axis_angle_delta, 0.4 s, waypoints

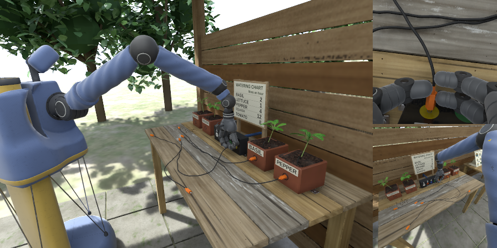R 418 -1016 43, 1 0 -100, 64 77 1, 2, tips 0 -15 158, 15 8 159, -15 12 161. Base. Camera -627 -1304 524, 85 44 -29, 44 -89 -7

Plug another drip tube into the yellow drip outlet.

position: 0.9 -0.9 0.0; rotation: -0.72 -0.69 -0.06 0.1; gripper: 0.0; thumb: 0.0 0.2 -0.1; index: 0.0 -0.1 0.0; middle: 0.0 -0.4 -0.2
base: 0.0 0.0 0.0
